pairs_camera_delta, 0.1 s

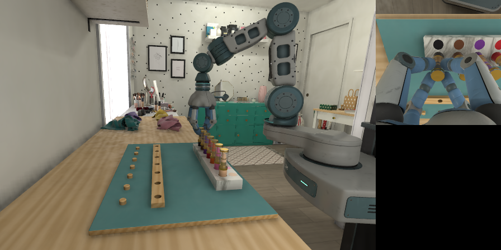R 54 20 804, -2 98 20, -59 15 -80, 18, tips 0 -20 157, 18 0 157, 0 17 157, -19 0 157. Base. Camera 282, 2 -98 -20

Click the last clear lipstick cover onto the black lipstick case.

position x=+1 y=+15 z=+3 rotation rx=-0.1 ry=+0.1 rz=-0.2 grip=-15 thumb thumb_x=+0 thumb_y=+11 thumb_z=-5 index index_x=-17 index_y=-1 index_z=-9 middle middle_x=+0 middle_y=-18 middle_z=-9 ring ring_x=+17 ring_y=-1 ring_z=-9 | base forward=+0 left=+0 turn_left=+0.0
